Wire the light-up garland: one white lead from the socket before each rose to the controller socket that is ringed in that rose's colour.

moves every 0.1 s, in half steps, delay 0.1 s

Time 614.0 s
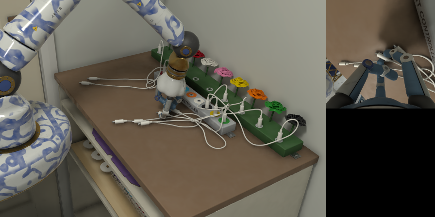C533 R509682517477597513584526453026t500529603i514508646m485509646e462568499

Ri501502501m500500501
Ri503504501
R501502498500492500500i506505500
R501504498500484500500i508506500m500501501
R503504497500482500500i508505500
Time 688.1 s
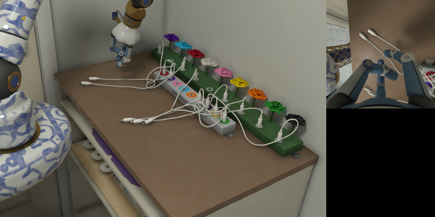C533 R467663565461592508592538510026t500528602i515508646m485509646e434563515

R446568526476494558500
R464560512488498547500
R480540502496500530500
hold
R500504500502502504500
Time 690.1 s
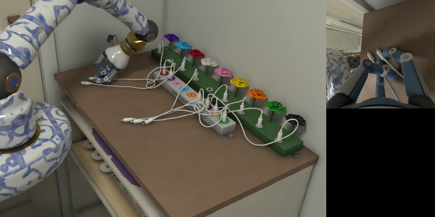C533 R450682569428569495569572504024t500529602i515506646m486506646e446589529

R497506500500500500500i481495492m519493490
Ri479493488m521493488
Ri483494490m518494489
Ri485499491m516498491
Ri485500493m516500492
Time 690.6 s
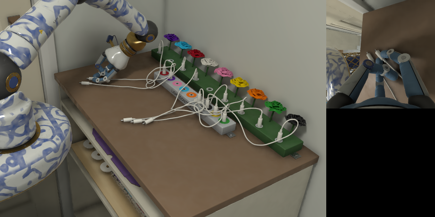C533 R449683569428569495569572504017t500528602i511502645m489502644e446589530

hold
Rt500500499i485500493m515500493
hold
hold
hold
Rt500500501i488497495m511497496
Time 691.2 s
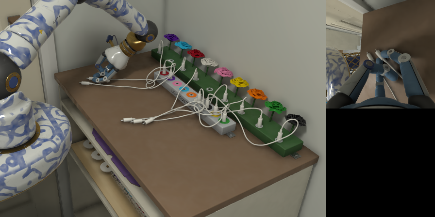C533 R449683569428569495569572504018t500529601i511503645m489503644e446589530

Ri480492487m519493487
hold
Ri481495488
Ri482498490m518498490
Rt500500499
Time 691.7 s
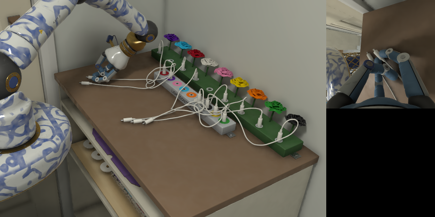C533 R449683569428569495569572504017t500528603i511499643m490498643e446589530

hold
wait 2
R503476500503500497500
R510448503505500494500
R528424510512498479500
R547418518520494462500
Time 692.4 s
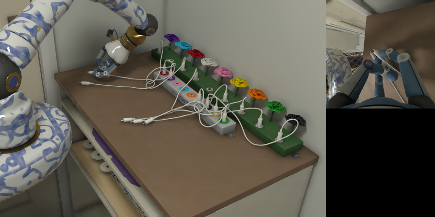C533 R450678570430571497571570506017t500529601i511499643m490498643e445585528

R562424525526492449500
R570438528528490440500
R577454532529488436500
R577466532529486433500
R579476533525486431500e444462480
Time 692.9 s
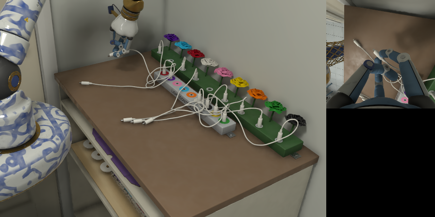C533 R470660577473595513594523525017t500528601i511499643m490498643e434567519

R579482533524488429500e445472489
R580488534522488428500e453484495
R585494535522488428500e459496506
R587502539518488430500e468514520
R590512542515490430500
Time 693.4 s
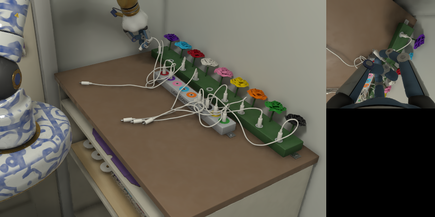C533 R493656586530590532585459534017t500529601i511499643m490498643e422561517

R588528543512492438500
R584538542510494449500
R565542534506496467500
R542540521504498483500
R520524511502500491500
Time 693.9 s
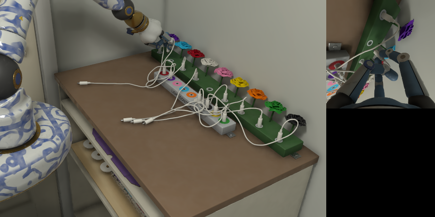C533 R514663596562567541558426534017t500528602i511499643m490498643e422574528

hold
R500504500
hold
hold
hold
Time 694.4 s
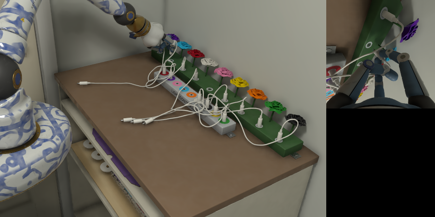C533 R516665597564565541556424534017t500529601i511499643m490498643e423577531

R501504498503500500500
R501510498
R501514498503500500500
R500516500
R500514500
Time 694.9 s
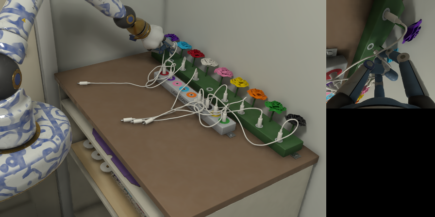C533 R516668597564565542556424533017t500528602i511499643m490498643e424578531

R500514500502500501500
R498512499
R500510497
R498510499
R498512499
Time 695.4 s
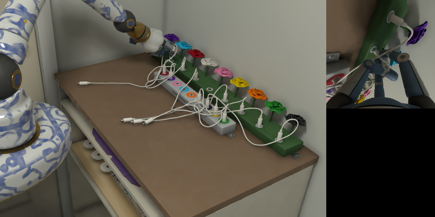C533 R516670597564564542556424532017t500529601i511499643m490498643e426579531

R498512499
R498514499
hold
hold
R500508500
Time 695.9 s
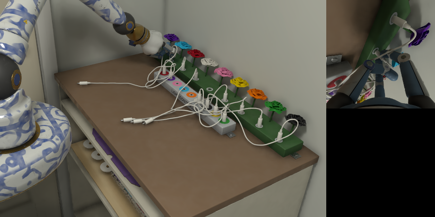C533 R516672597564564543556423532017t500529601i511501644m490501643e426580531

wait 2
Rt500500501i499502498m500502498
Ri509505499m491505499
Ri509505499m491505499
Ri510504498m490504498
Ri504503502m496504502
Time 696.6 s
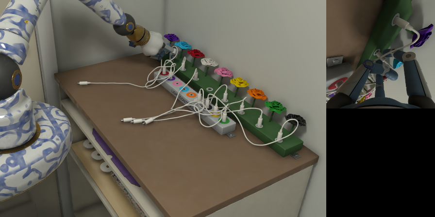C533 R516673597564565542556424532027t500528603i518506642m483505642e426580532

Rt500500499i498502503m501502504
Ri495501503m506501503
Ri495500502m505500503
hold
Ri498500501
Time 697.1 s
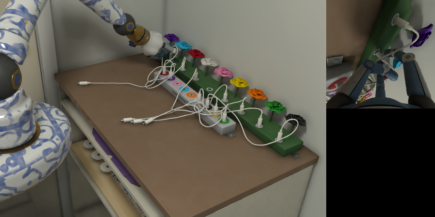C533 R516673597564565542556424532027t500529601i516508646m484508646e426580532

Rt500500501
hold
R500498500m500501500
R497488497
R495478496
R495478496
R497484497
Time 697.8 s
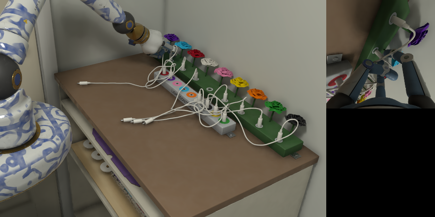C533 R515671596564564543556424532026t500529602i515508646m485509646e425578531

hold
hold
hold
hold
Ri490495499m508495500
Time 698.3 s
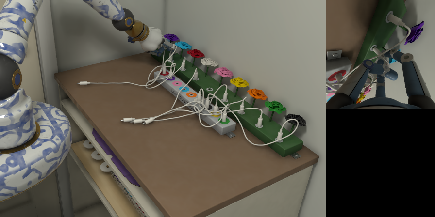C533 R515669596564565542556424532026t500528603i515508646m485509646e425577530

Ri481489488m519489488
Ri481489488m519489488
Ri482490486m519490486
Ri481493486m519493486
Ri480494486m520495486
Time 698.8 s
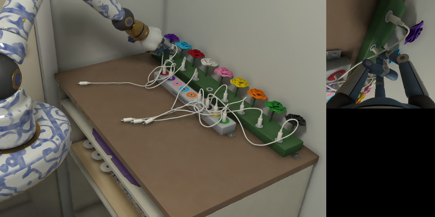C533 R515668596564564543556423532013t500529603i507500642m493501642e425577530

R498502499i480495486
Rt500500499
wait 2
R499506502
R499510502
R499514502
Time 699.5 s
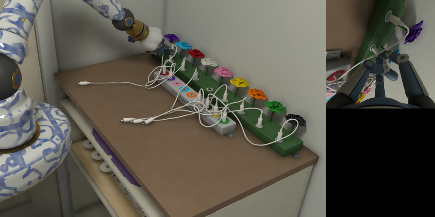C533 R515668596564564543556423532012t500529601i507500642m493500642e425577530

R500518500
R500520500t500500501
R498520499
R498522499t500500499
R500524500m520492486
